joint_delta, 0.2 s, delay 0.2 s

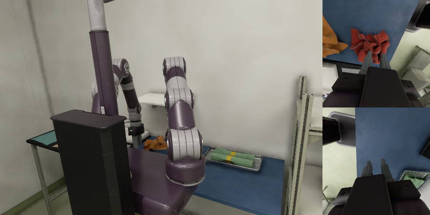R joints -33 42 -4 116 -1 26 -77, 384 18 946, 0 -1 -100, 94 34 0, 27. L joints 14 27 21 110 -1 23 -100, 393 277 937, -2 0 -100, -100 -6 2, 26. Torso joints 754. Base. Camera -503 -461 1480, 82 51 -27, 51 -86 -6

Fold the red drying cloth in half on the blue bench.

R399570482375513567473500 L572484514525492468447500 B500500500
